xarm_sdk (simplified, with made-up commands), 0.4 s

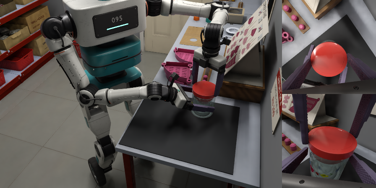R 440 261 69, 25 88 -41, 96 -27 0, 128. L 439 258 142, 0 0 -100, 99 16 0, 109. Base. Camera 1070 -412 814, -69 38 -62, 51 86 -4
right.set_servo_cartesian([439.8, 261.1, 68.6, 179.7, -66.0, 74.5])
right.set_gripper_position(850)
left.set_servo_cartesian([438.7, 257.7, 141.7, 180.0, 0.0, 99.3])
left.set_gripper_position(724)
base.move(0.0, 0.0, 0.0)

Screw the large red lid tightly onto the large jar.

right.set_servo_cartesian([439.9, 260.9, 68.5, 179.8, -66.0, 74.3])
right.set_gripper_position(618)
left.set_servo_cartesian([438.6, 257.6, 141.8, 180.0, -0.1, 99.2])
left.set_gripper_position(814)
base.move(-0.2, 0.0, 0.0)
